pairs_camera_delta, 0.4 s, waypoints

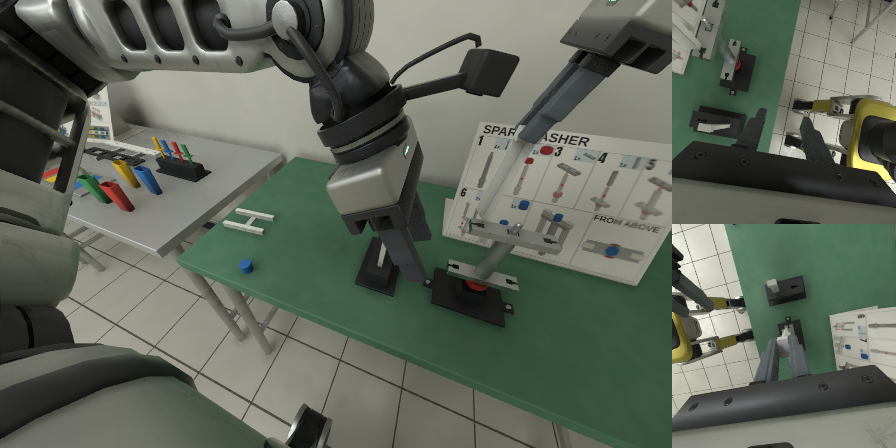R 237 -117 271, -25 64 73, 37 -63 68, 15. L 86 27 239, 47 76 45, -37 63 -68, 48. Base. Head 24 43. Camera 457, 0 -73 -68

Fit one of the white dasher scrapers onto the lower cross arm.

R: position x=+0 y=+7 z=+7 rotation rx=-0.4 ry=+0.3 rz=-0.3 grip=-15 | L: position x=+0 y=+0 z=+0 | base forward=+0 left=+0 turn_left=+0.0 | head pan=-0.2 tilt=+0.0
